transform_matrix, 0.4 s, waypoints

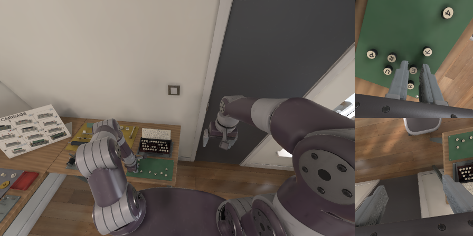R 322 -138 442, 0 0 -100, 0 100 0, 94. L 322 328 27, -1 -1 -100, -97 -25 1, 22. Base. Camera 22 8 928, 67 6 -74, 9 -100 0
right matrix: -1.000 0.000 -0.003 0.322 0.000 1.000 -0.001 -0.138 0.003 -0.001 -1.000 0.442; gripper: 0.094
left matrix: 0.254 -0.967 -0.005 0.322 -0.967 -0.254 -0.005 0.328 0.004 0.006 -1.000 0.027; gripper: 0.022
base: 0.000 0.000 0.000

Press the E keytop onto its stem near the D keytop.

right matrix: -1.000 0.000 -0.002 0.321 0.000 1.000 0.000 -0.139 0.002 0.000 -1.000 0.442
left matrix: 0.250 -0.968 -0.003 0.322 -0.968 -0.250 -0.005 0.327 0.004 0.005 -1.000 0.023
